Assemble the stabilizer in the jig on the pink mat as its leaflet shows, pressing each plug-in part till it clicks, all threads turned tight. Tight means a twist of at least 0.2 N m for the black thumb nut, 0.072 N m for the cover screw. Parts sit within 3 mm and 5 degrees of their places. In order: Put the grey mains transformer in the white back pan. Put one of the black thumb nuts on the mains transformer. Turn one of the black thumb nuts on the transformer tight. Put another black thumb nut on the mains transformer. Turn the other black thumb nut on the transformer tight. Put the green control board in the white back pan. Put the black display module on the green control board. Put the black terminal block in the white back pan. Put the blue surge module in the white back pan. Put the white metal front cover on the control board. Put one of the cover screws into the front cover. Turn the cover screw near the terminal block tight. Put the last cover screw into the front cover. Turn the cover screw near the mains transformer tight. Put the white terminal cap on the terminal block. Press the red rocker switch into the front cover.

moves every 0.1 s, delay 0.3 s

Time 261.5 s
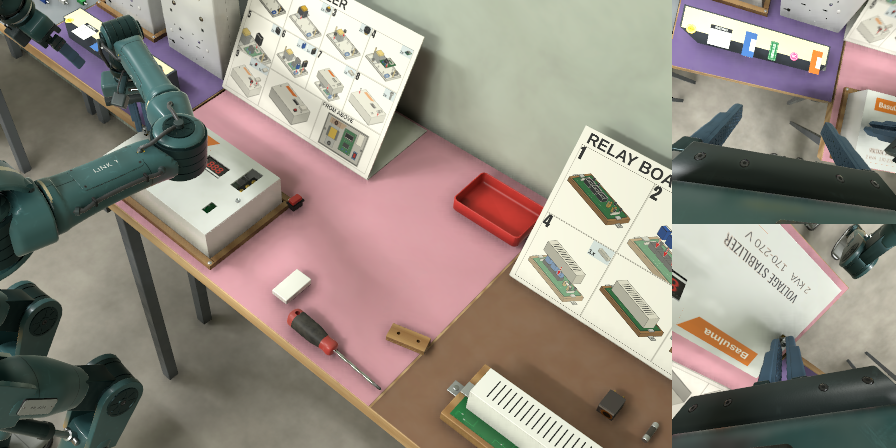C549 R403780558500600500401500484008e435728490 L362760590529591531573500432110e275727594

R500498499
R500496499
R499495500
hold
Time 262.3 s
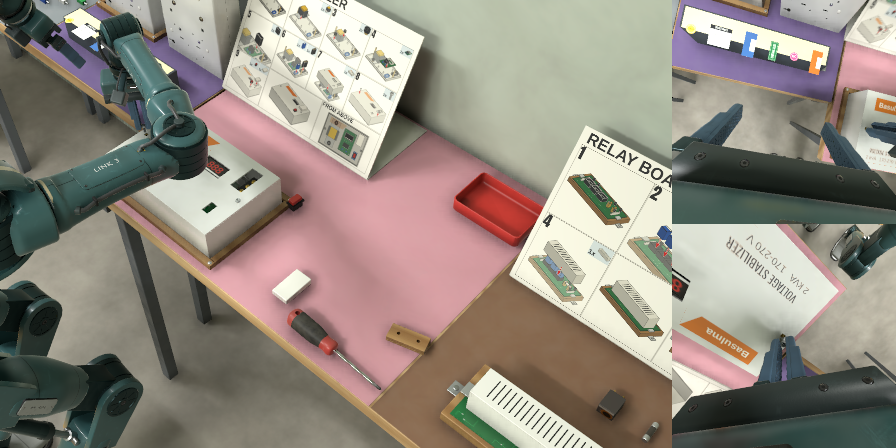C549 R403778558500600500401500484008e435727490 L362760591529591531574500432110e275727594

R500505500
R500505500
R500505500
R501505500
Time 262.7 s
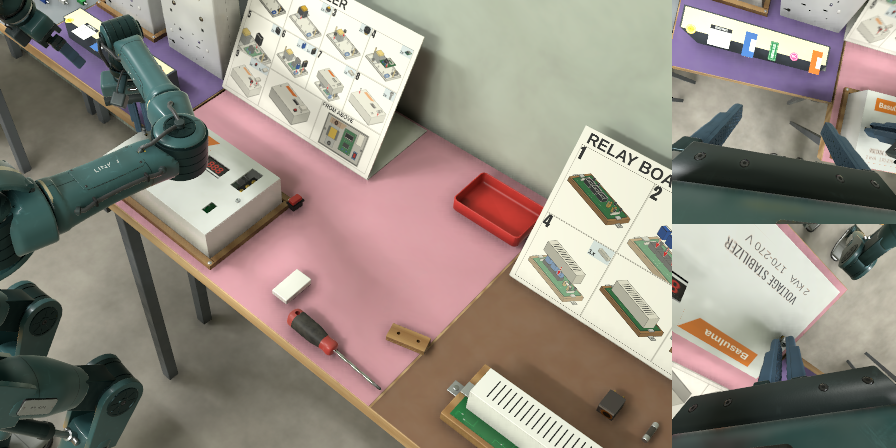C549 R403780558500600500401500484008e435728490 L362760591529591531573500432110e275727594

hold
hold
R501502500
R501498500
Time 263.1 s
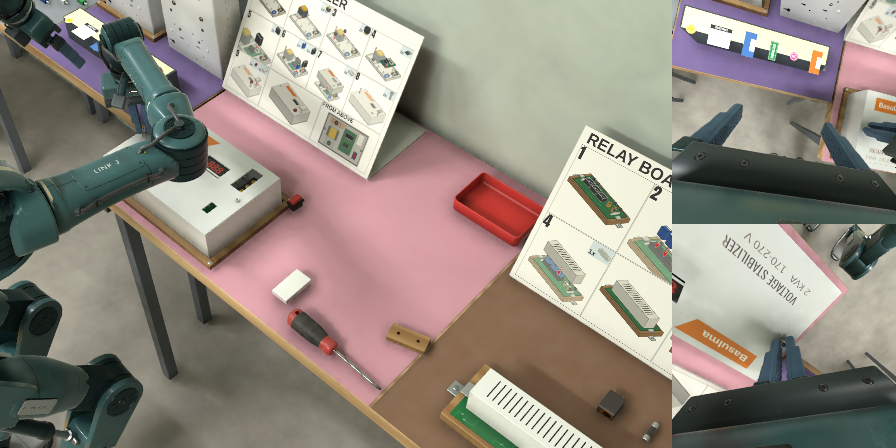C549 R403781557500600500401500484008e435728490 L362760590529591531573500432110e275727594

R501495500
R500493500
R499495501
hold
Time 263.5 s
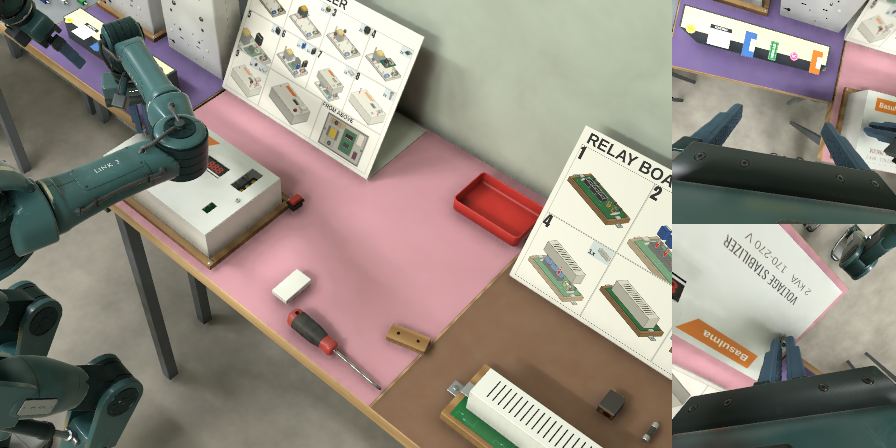C549 R403780558500600500401500484008e435728490 L362761591529591531573500432110e275727594

hold
R500502500
R500504500
R500505500
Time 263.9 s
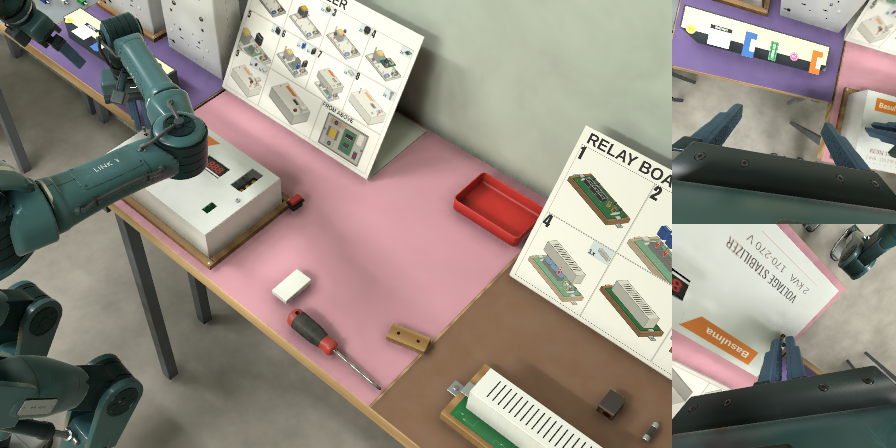C549 R403779558500600500401500484008e435727490 L362760591529591531574500432110e275727594

R500504500
R500504500
R500505500
R500505500
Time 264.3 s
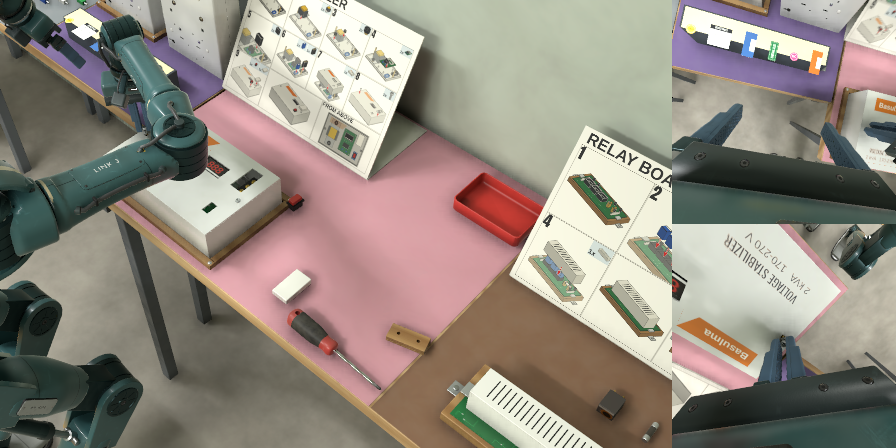C549 R403780558500600500401500484008e435728490 L362760591529591531573500432110e275727594

hold
hold
hold
R500502500
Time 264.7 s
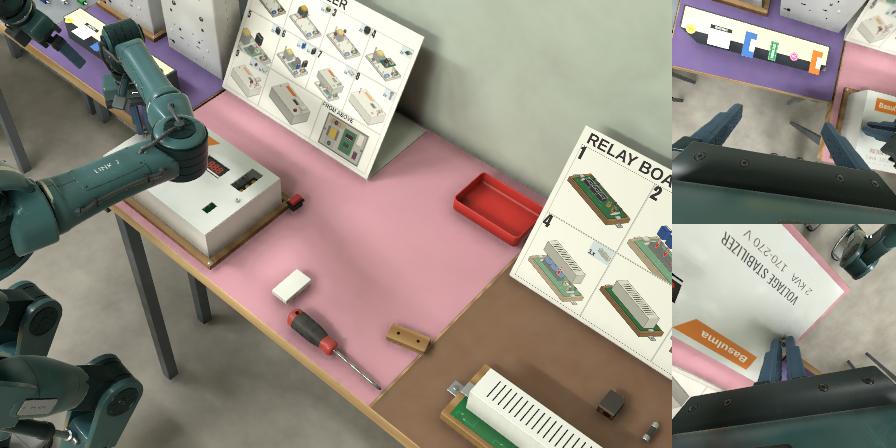C549 R403782558500600500401500484008e435729490 L362760590529591531573500432110e275727594

R500503500
R500504500
R499502501500503500500
R499503501500522500500
R499503501501543500500
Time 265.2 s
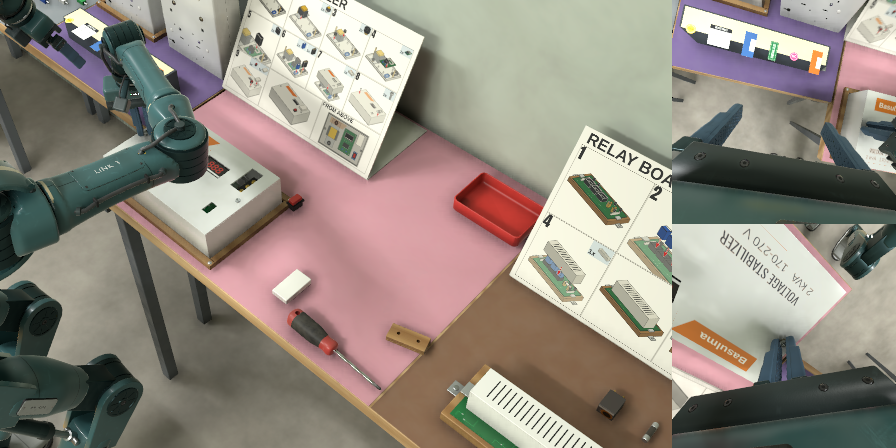C549 R403782558500600500401500484008e435729490 L362760590529591531573500432110e275727594

R499503501501554501500
R499503501501556501500
R499503501501556501500
R498502501501556500500
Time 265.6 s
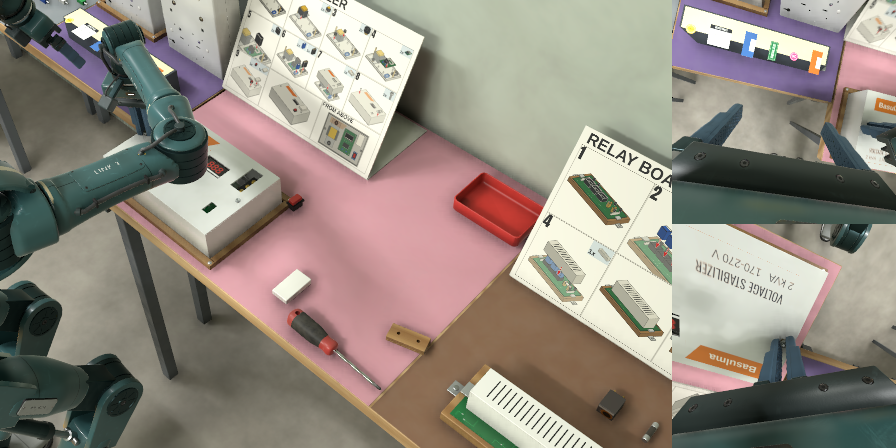C549 R403783558501600500403501526008e435730490 L362760590529591531573500432110e275727594

R498502501501556500500
R498502501501556501500
R498502501501555501500
R498502502501556501500
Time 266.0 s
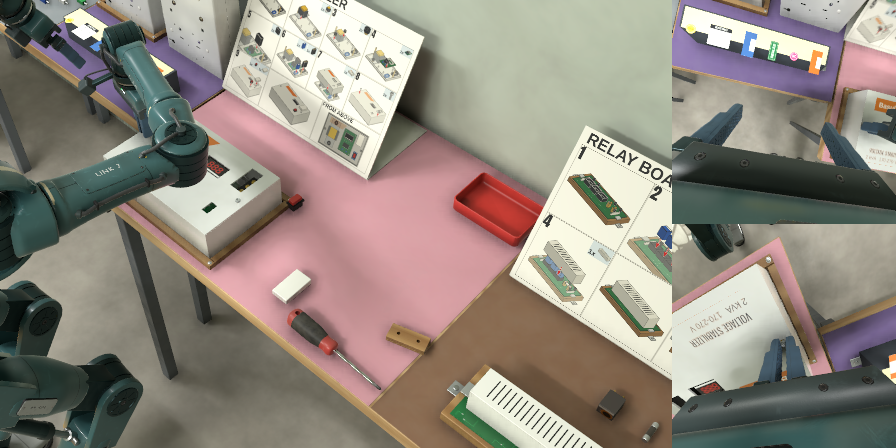C549 R403783558501600500453501588008e435731490 L362760590529591531573500432110e275727594

R498502502501556500500e497511500
R498502502501556500500
R498502503502555500500
R498502503502555500500
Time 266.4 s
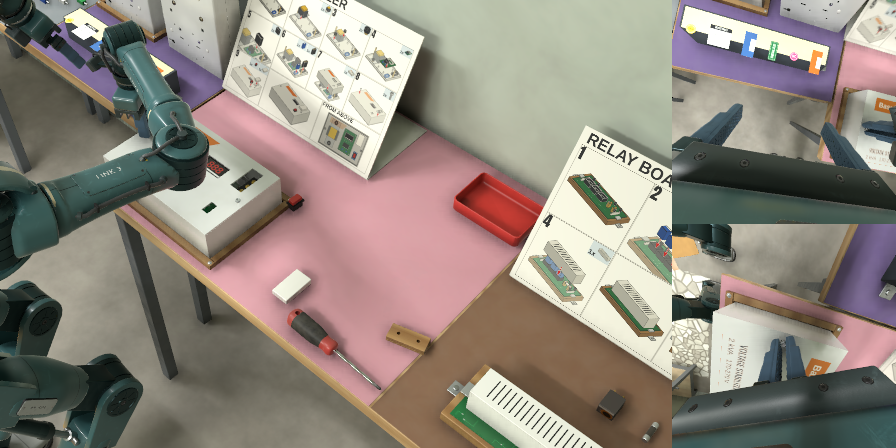C549 R403783557500600499533501595008e434733489 L362760590529591531573500432110e275727594

R498502503502556500500
R498502503502556501500
R498502503502556500500
R499502503501556500500
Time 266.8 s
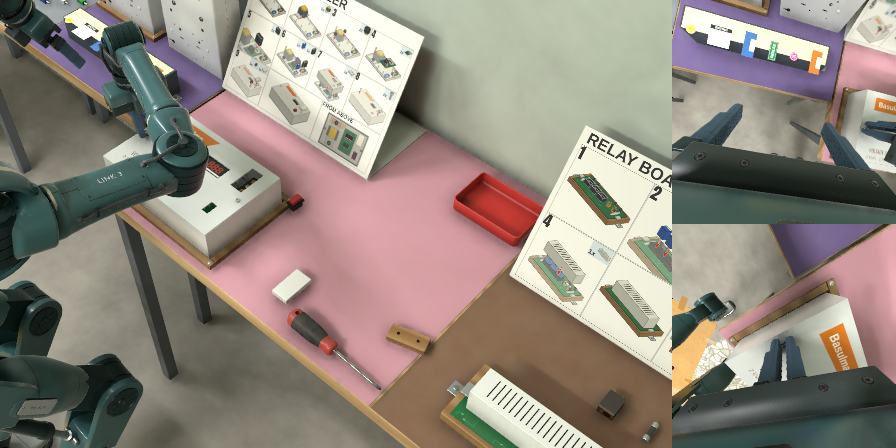C549 R403783557501600499591500542008e433737489 L362760590529591531573500432110e275727594

R499502504501556500500
R499502504502556500500
R499502503502557500500e500502499
R499502503502555500500
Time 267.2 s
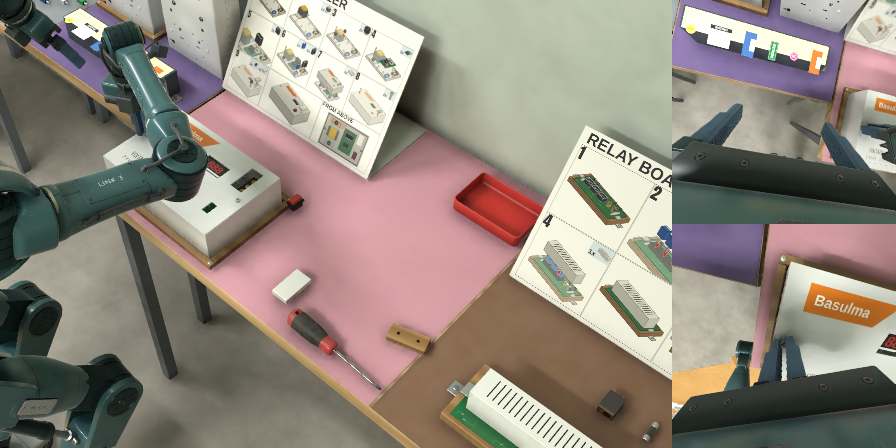C549 R403783557500600499596499471008e433739489 L362760590529591531573500432110e275727594

R499502503502555500500
R500502503501556500500e500500500
R500501503501556500500
R500501502501553500500e500501500
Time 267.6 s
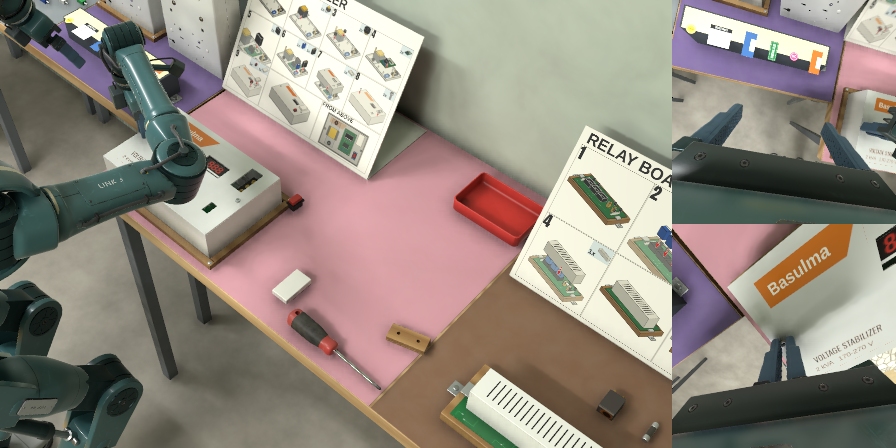C549 R403783557500600499535499406008e432741489 L362760590529591531573500432110e275727594

R500501502501534500500
hold
hold
hold
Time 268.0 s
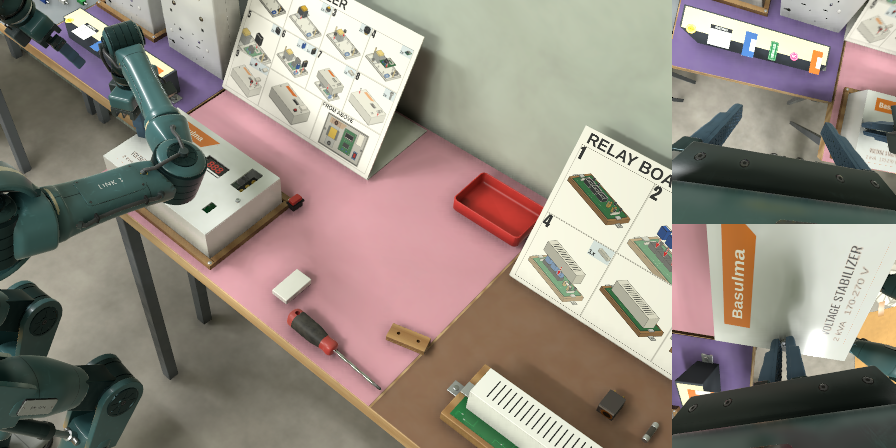C549 R403783557500600499461499408008e432741490 L362760590529591531574500432110e275727594

hold
R500501502501500500512
hold
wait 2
R499500500500497500500
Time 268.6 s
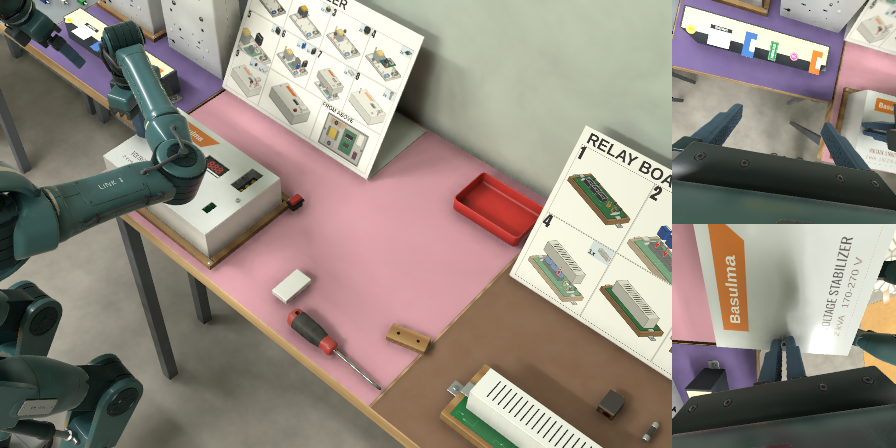C549 R403783557500600499457499410008e432741490 L362760590529591531573500432110e275727594

R500499500500478500500
R500498500500457500500
R501498500500447500500
R500499500500444500500
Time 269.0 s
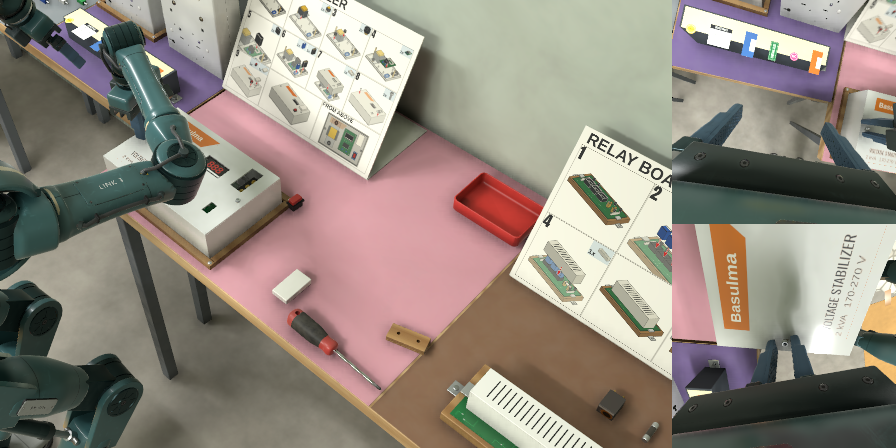C549 R403783558500600500458500409020e432742490 L362760590529591531573500432110e275727594

R500500500499446500500
R500500499499446500500
R500500500500444500500
R500500500500444500500
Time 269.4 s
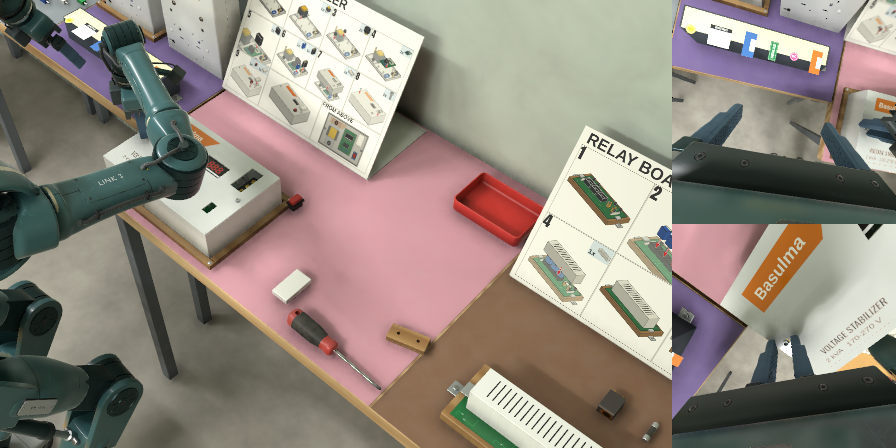C549 R403783558500600500528500404020e433738490 L362760590529591531573500432110e275727594

R500500500500444500500
R500500500500445500500
R500500500500445500500
R501500500499446500500
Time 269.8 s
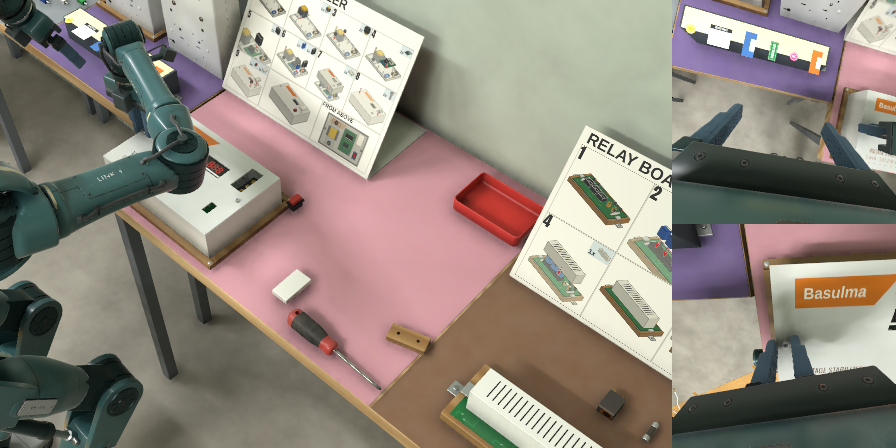C549 R403782558500600500584500446020e434735490 L362760590529591531573500432110e275727594

R500500500499445500500
R500500500500444500500
R500500500500445500500
R500500500499445500500
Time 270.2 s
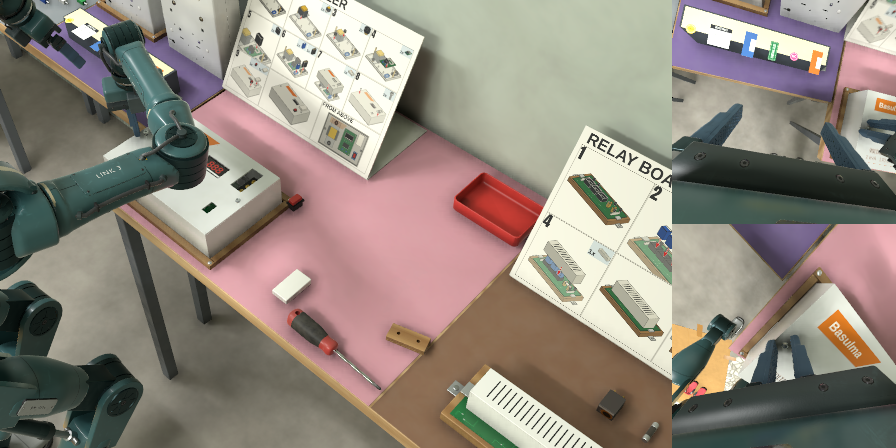C549 R403782558500600500597500524020e434732490 L362760590529591531573500432110e275727594

R500500500499444500500
R500500500500444501500
R500500500500444501500
R500500500500445500500
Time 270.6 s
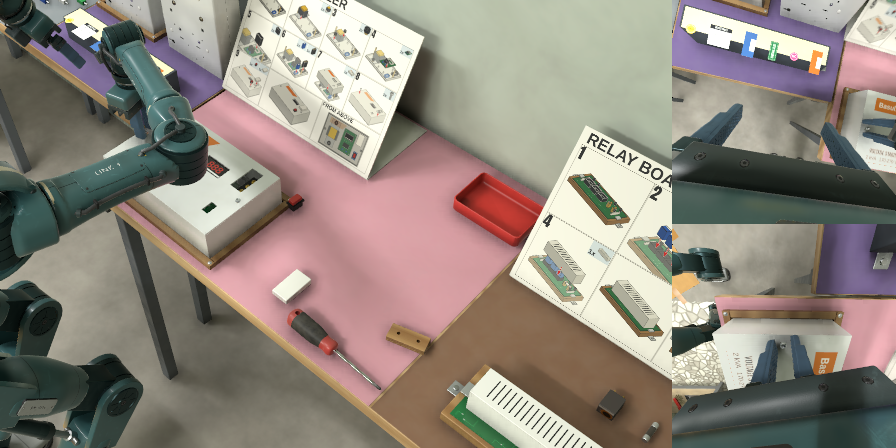C549 R403783558500600500540500592020e435730490 L362760590529591531573500432110e275727594

R500500500500445500500
R500500500499445500500
R501500500499445500500
R500500500500444500500
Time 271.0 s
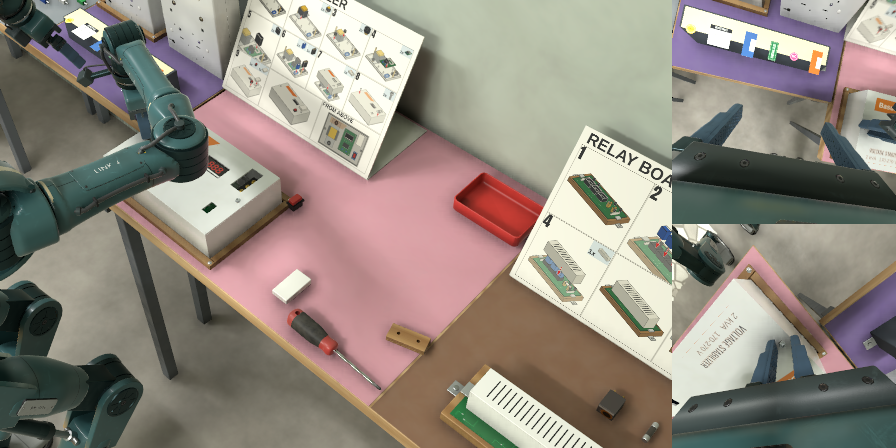C549 R403782558500600500460500592020e435728490 L362760591529591531573500432110e275727594

R500500500500445500500
R500500500500449500500
R500501500500467500500
R500502500
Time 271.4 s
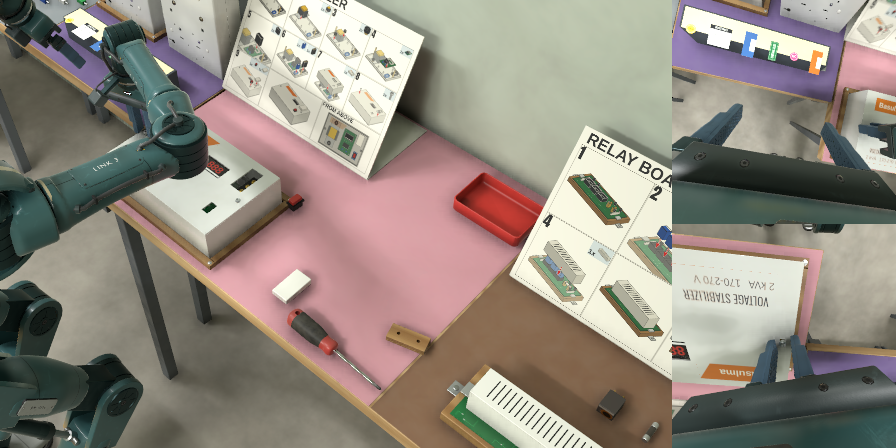C549 R403782558500600500409500542020e435727490 L362760591529591531573500432110e275727594

R500503500
hold
hold
R500501499
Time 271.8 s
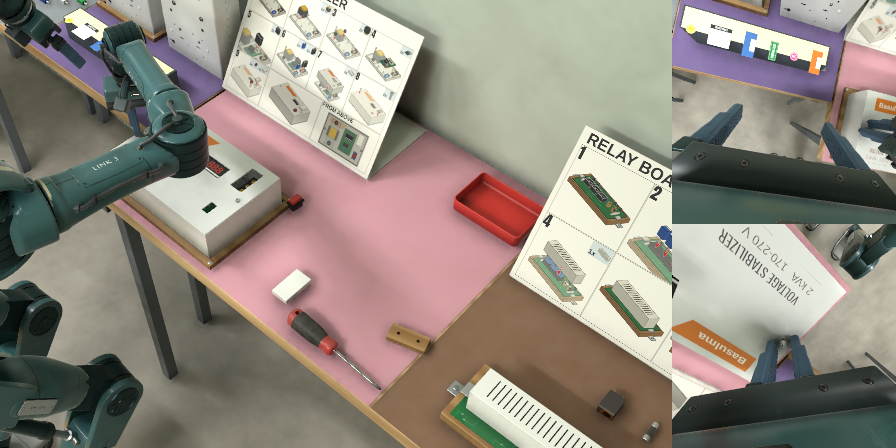C549 R403783558500600500401500484020e435726490 L362760590529591531573500432110e275727594

R500501499500500500480
hold
hold
R499501499
R499501499500504500500
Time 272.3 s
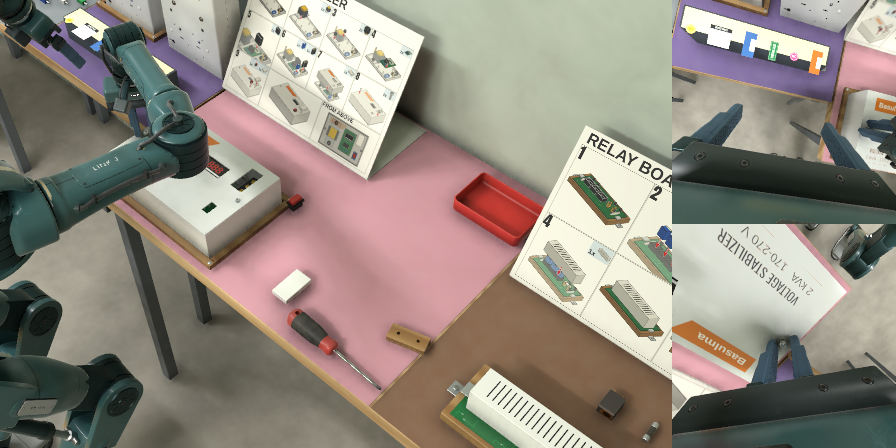C549 R403783558500600500401500484014e435727490 L362760591529591531573500432110e275727594

R499501499500523500500
R499501499500543500500
R499501499500554500500e499507500
R499501499500556500500
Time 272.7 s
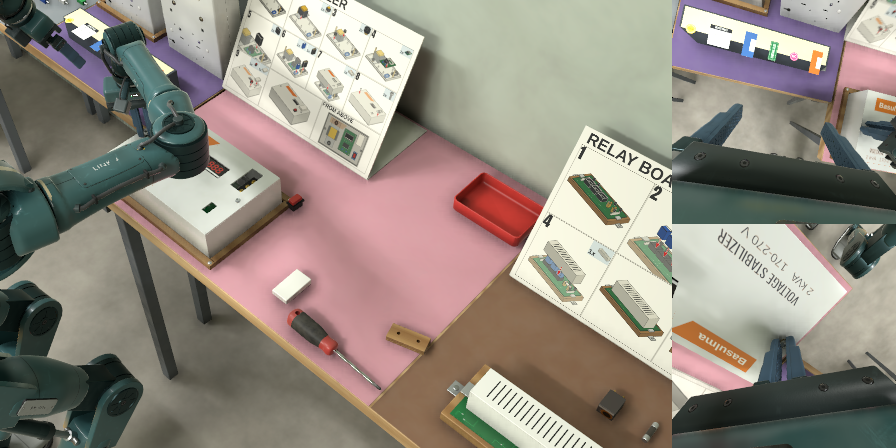C549 R403783558500600500401500486008e436727490 L362760591529591531573500432110e275727594

R499501499500556500500
R498501499500556501500
R498501500500556501500
R498501500500556500500
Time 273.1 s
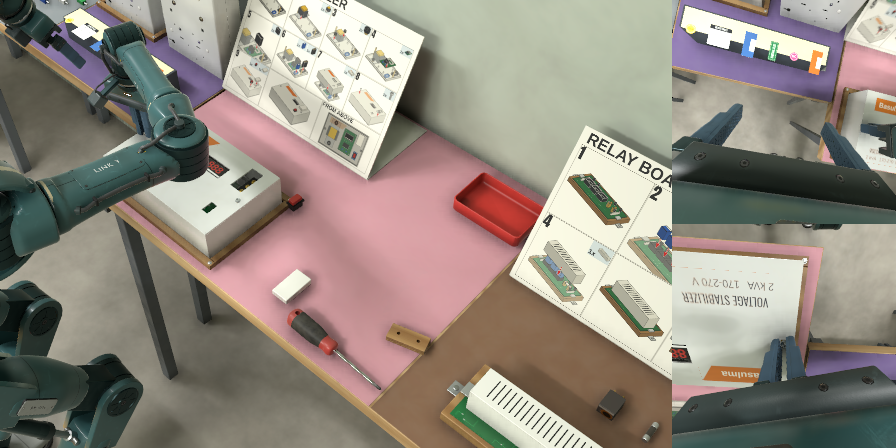C549 R403783558500600500416500554008e435728490 L362760591529591531573500432110e275727594

R498501500501556500500
R498501500501556500500
R498501501501556500500
R498501501501556500500
